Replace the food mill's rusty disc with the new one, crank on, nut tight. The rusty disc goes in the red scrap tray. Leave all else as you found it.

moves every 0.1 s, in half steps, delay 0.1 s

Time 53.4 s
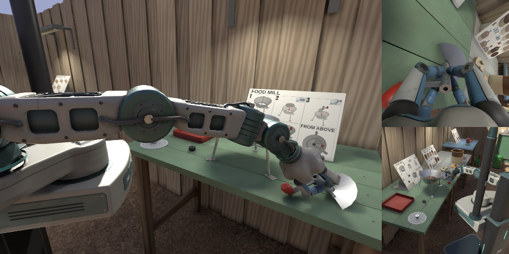C516 R593579376573565522548474417014t500484656i516500656m500517656r483500657e479518342

hold
Rt500523486i466499476m499464473
Ri466499476m499464473r536499473
Ri466499476m499464473
Ri466499476m499464473
Ri466499476m499464473
Ri466499476m499464473
Ri466499476m499464473
Ri466499476m499464472r536499472
Ri466499476m499464472r536499472
Ri466499476m499464472r536499472
Ri466499475m499463472r537499472
Rt500515492i478499487m499476485r524499485
Rt500503499i496500498m500496498r504500498
R498498500t500498500i502500500m500502500r498500500
R496496499t500496500i504500500m500503500r497500500
R490492497t500492500i508500500m500507500r493500500
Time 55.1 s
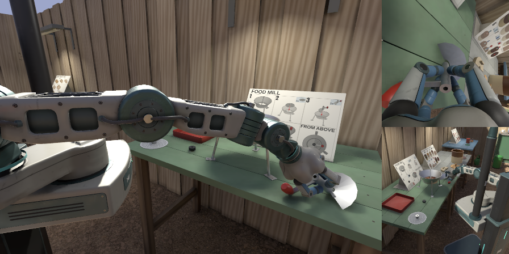C516 R593579376573565522548474417019t500482657i519500657m500520657r480500657e479518342

R478480495t500479500i520500500m500520500r480500500e529356496
R461464489t500483500i517500500m500517500r483500500e558266491
R434442481t500490500i511500500m500511500r489500500
R402420477496496501500e506270487
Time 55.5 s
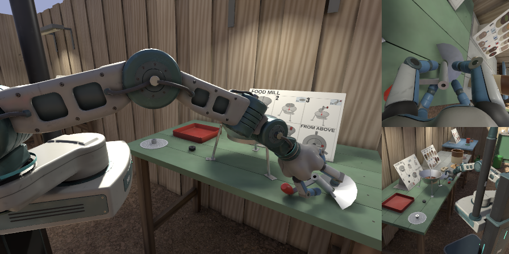C516 R591575375573564522548474416054t500463657i535500657m500536657r464500657e482503341

R391408484492492503500i501500501e493292489
R403414501487486504500i501500501
R416414525485482504500
R438416542486482502500
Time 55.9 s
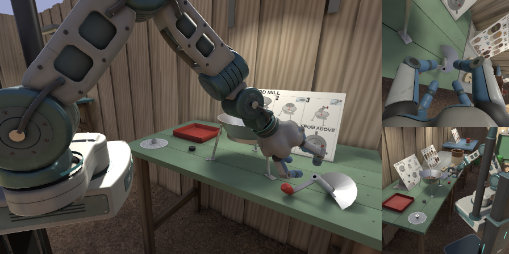C516 R572557374572565524554469422056t500462657i538500657m500537657r462500657e479467339

R456428557488482502500
R463430568488484502500
R462430574490484503500
R466434578490484501500
